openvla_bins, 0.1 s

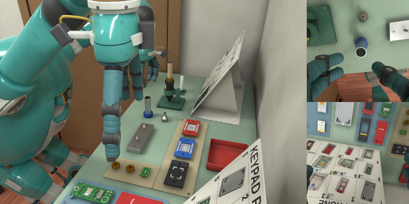R -43 19 365, 1 87 49, 9 -49 87, 126, tips 0 -75 146, 12 74 147, -12 74 147. L -20 -81 947, 5 85 53, -47 48 -73, 40, tips 0 29 145, 12 -28 146, -12 -28 146. Base. Camera 552, -1 -87 -49

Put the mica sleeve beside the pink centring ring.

128 128 128 128 128 128 255 128 128 128 128 128 128 128 128 128 136 111 129 126 128 129 80 128 128 128 128 128 128 128 128 128 128 128 128
